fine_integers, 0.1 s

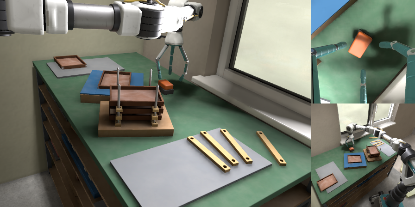R 532 -681 877, -3 0 -100, 47 -88 -2, 91, tips 0 -52 199, 45 26 199, -45 26 199. Base. Camera -606 -572 1290, 90 -4 -44, -1 -100 8
53244,-68123,87721,-30406,-7534,493,9140,0,-5237,19938,4488,2604,19930,-4495,2624,19945,0,0,0

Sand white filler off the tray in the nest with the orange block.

53820,-67811,88236,-30511,-7560,-9,9175,0,-5214,19938,4462,2582,19951,-4478,2647,19952,3,9,4
